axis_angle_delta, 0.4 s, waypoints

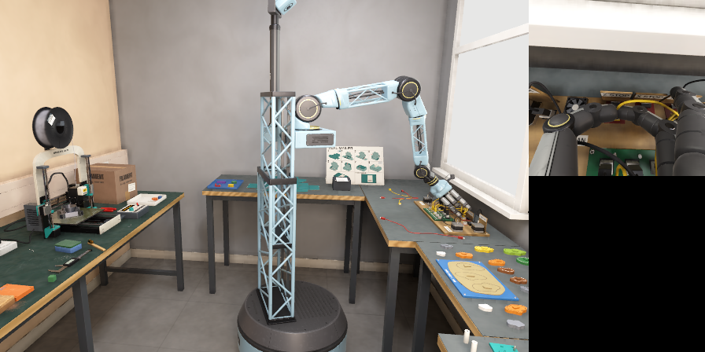R 895 -105 52, 67 -23 -70, -32 -95 1, 0, tips 0 -11 156, 30 97 176, 0 8 159, -30 100 175. Base. Camera -505 -1774 635, 19 96 -21, 98 -19 0

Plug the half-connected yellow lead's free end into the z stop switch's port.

position: -0.2 0.1 -0.8; rotation: 0.12 0.94 0.32 0.4; thumb: 0.0 0.2 0.0; index: 0.0 -0.2 0.1; middle: 0.0 -0.8 -0.2; ring: 0.0 0.0 0.0
base: 0.0 0.0 0.0
